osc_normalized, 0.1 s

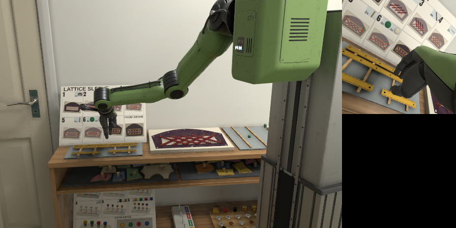R 388 -613 100, -3 -7 -100, -36 -93 7, 24, tips 15 27 124, 24 66 126, 7 66 125, -10 40 66. Base. Camera 593 666 548, -35 -89 -27, -93 37 0

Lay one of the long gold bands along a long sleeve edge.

[0.015, -0.088, 0.039, -0.011, 0.004, 0.040, 0.50, 0.000, 0.000, 0.000, 0.000, 0.000, 0.000, 0.000, 0.000, 0.000, 0.000, 0.000, 0.000, 0.000, 0.000, 0.000]
